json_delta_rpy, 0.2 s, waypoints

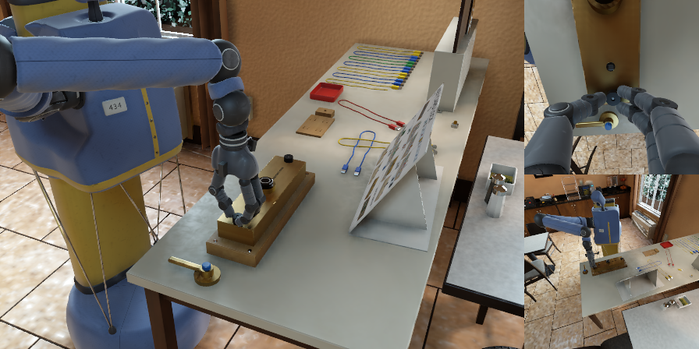R 675 -95 109, 0 0 -100, 99 16 0, 17, tips 0 -20 177, 15 19 178, -15 19 178. Base. Camera 1390 -781 816, -58 63 -52, 74 67 -1

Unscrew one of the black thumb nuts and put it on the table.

{"arm": {"position": {"x": -0.2, "y": 0.9, "z": -0.2}, "rotation": {"roll": -0.1, "pitch": -0.1, "yaw": -0.3}, "grip": 0.10, "thumb": {"thumb_x": 0.0, "thumb_y": 2.8, "thumb_z": -1.6}, "index": {"index_x": 0.0, "index_y": -1.3, "index_z": -0.5}, "middle": {"middle_x": 0.0, "middle_y": -2.2, "middle_z": -0.2}}, "base": {"forward": 0.2, "left": 0.5, "turn_left": 0.0}}
